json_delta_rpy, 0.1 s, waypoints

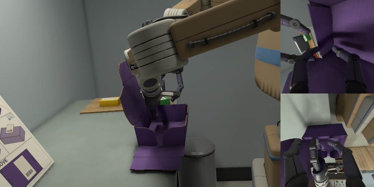R 396 -89 92, -1 44 -90, -100 1 1, 72, tips 0 -80 143, 0 8 147. L 439 -50 58, 14 -71 -69, 0 70 -72, 33, tips 0 22 146, 0 -28 146. Base. Camera 175 809 344, 34 -91 -24, -94 -32 -11

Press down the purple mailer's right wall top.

{"right": {"position": {"x": 2.2, "y": 6.0, "z": -2.4}, "rotation": {"roll": -2.1, "pitch": -0.9, "yaw": 1.5}, "grip": 0.00, "thumb": {"thumb_x": 0.0, "thumb_y": 50.4, "thumb_z": 3.0}, "index": {"index_x": 0.0, "index_y": -37.0, "index_z": -25.4}}, "left": {"position": {"x": -4.3, "y": 4.2, "z": -23.9}, "rotation": {"roll": 3.8, "pitch": 0.8, "yaw": 0.8}, "grip": 0.19, "thumb": {"thumb_x": 0.0, "thumb_y": 0.2, "thumb_z": -0.1}, "index": {"index_x": 0.0, "index_y": 40.3, "index_z": -12.5}}, "base": {"forward": 0.3, "left": 0.8, "turn_left": 0.0}}
